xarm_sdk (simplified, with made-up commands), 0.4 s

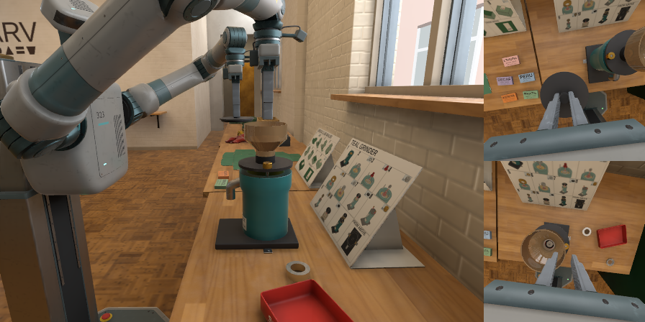R 570 -50 382, 0 -1 -100, -1 -100 1, 34. L 483 253 361, 0 0 -100, 1 -100 0, 22. Base. Camera 508 -823 449, -1 97 -24, 100 0 -2
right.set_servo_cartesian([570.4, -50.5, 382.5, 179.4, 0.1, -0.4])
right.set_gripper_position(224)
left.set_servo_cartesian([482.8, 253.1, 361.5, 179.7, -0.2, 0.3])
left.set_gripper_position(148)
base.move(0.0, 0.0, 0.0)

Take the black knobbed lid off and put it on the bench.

right.set_servo_cartesian([570.2, -50.8, 376.6, 179.7, -0.1, -0.4])
left.set_servo_cartesian([462.1, 305.9, 259.4, 180.0, 0.0, 0.4])
left.set_gripper_position(93)
base.move(0.0, -0.1, 0.0)
